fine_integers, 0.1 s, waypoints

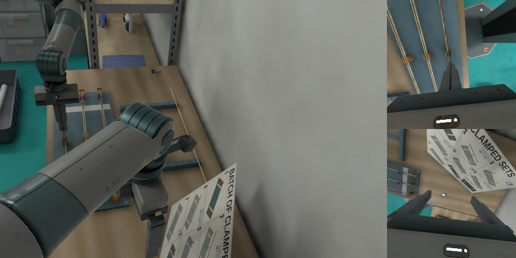R 396 -494 303, 0 0 -100, 0 -100 0, 128. L 308 84 58, 0 0 -100, -99 14 0, 1. Base. Camera 271 -829 917, 38 62 -69, 90 -41 14
39569,-49375,30275,-31396,-13,37,12800,30848,8368,5798,20618,-23684,33,144,0,0,0

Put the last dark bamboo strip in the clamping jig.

39550,-49339,30299,-31405,-12,20,12800,31030,8285,4998,20643,-23686,8,44,-58,25,-5
